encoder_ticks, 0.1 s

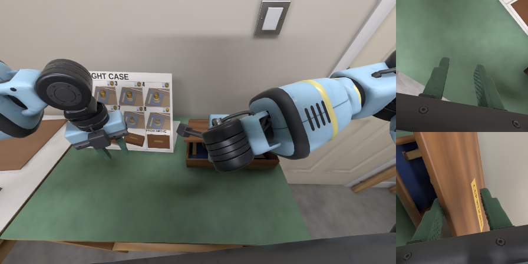R joints 129 25 -105 129 49 -93 24, 483 -82 153, 73 -7 -68, 68 -7 73, 50. L joints 125 48 -93 117 98 -91 90, 439 205 150, 0 1 -100, 35 -94 -1, 35. Torso joints 417. Base. Camera 188 -7 484, 68 -6 -73, -8 -100 0
3511,2328,853,3521,2610,992,2316,50,3472,2596,993,3382,3161,1008,3069,35,417,0,0,2048

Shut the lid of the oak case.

3469,2305,805,3544,2528,963,2376,50,3467,2595,990,3381,3158,1012,3068,35,419,0,0,2048
